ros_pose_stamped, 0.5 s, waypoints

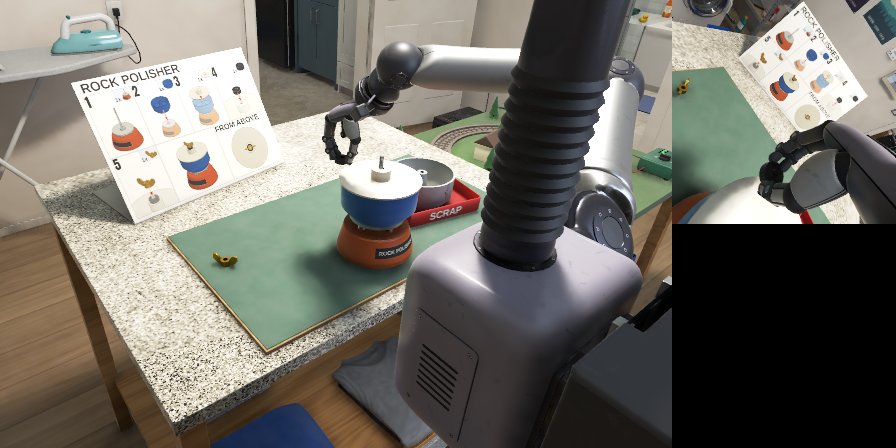R 502 -172 1085, 1 0 -100, 99 16 1, 19, tips 13 21 105, 20 53 106, 5 54 105, -8 36 47. Base. Camera -136 346 1471, 66 -53 -54, -61 -79 3
pose: {position: {x: 0.5016, y: -0.1721, z: 1.0853}, orientation: {x: 0.650, y: 0.760, z: 0.005, w: 0.003}}
gripper: {position: 0.0193}
thumb: {thumb_x: 0.0126, thumb_y: 0.0215, thumb_z: 0.1045}
index: {index_x: 0.0205, index_y: 0.0526, index_z: 0.1056}
middle: {middle_x: 0.0046, middle_y: 0.0541, middle_z: 0.1055}
ring: {ring_x: -0.0084, ring_y: 0.0359, ring_z: 0.0473}
base: {forward: 0.0000, left: 0.0000, turn_left: 0.000}

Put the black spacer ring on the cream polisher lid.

pose: {position: {x: 0.4557, y: -0.2279, z: 1.1171}, orientation: {x: 0.649, y: 0.761, z: 0.001, w: 0.001}}
gripper: {position: 0.0044}
thumb: {thumb_x: 0.0137, thumb_y: 0.0341, thumb_z: 0.1015}
index: {index_x: 0.0193, index_y: 0.0465, index_z: 0.1038}
middle: {middle_x: 0.0046, middle_y: 0.0489, middle_z: 0.1037}
ring: {ring_x: -0.0083, ring_y: 0.0355, ring_z: 0.0476}
base: {forward: -0.0002, left: 0.0001, turn_left: 0.000}
